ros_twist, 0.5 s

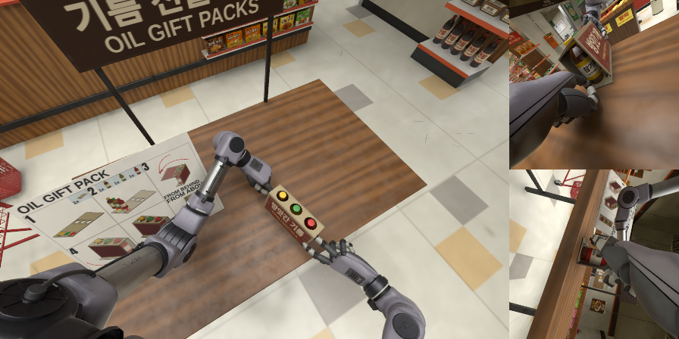R 442 -124 49, 82 41 -39, -40 91 12, 0, tips 57 103 74, 31 145 94, 5 41 64, -20 143 100, -27 36 54. L 490 161 -4, -3 -18 -98, -6 98 -18, 0, tips 33 -78 94, 27 -111 121, 5 -40 64, -11 -37 59, -27 -36 55. Base. Head 30 62. Camera 217 32 713, 41 23 -88, 50 -87 0

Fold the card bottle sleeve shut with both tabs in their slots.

right_twist: {linear: {x: 0.007, y: -0.003, z: -0.005}, angular: {x: -0.03, y: -0.08, z: 0.00}}
right_gripper: {position: 0.000}
right_thumb: {thumb_x: 0.000, thumb_y: 0.000, thumb_z: 0.000}
right_index: {index_x: 0.000, index_y: 0.000, index_z: 0.000}
right_middle: {middle_x: 0.000, middle_y: 0.000, middle_z: 0.000}
right_ring: {ring_x: 0.000, ring_y: 0.000, ring_z: 0.000}
right_little: {little_x: 0.000, little_y: 0.000, little_z: 0.000}
left_twist: {linear: {x: 0.000, y: 0.000, z: 0.000}, angular: {x: 0.00, y: 0.00, z: 0.00}}
left_gripper: {position: 0.000}
left_thumb: {thumb_x: 0.000, thumb_y: 0.000, thumb_z: 0.000}
left_index: {index_x: 0.000, index_y: 0.000, index_z: 0.000}
left_middle: {middle_x: 0.000, middle_y: 0.000, middle_z: 0.000}
left_ring: {ring_x: 0.000, ring_y: 0.000, ring_z: 0.000}
left_little: {little_x: 0.000, little_y: 0.000, little_z: 0.000}
cmd_vel: {linear: {x: 0.000, y: 0.000}, angular: {z: 0.000}}
head: {pan: 0.00, tilt: 0.00}
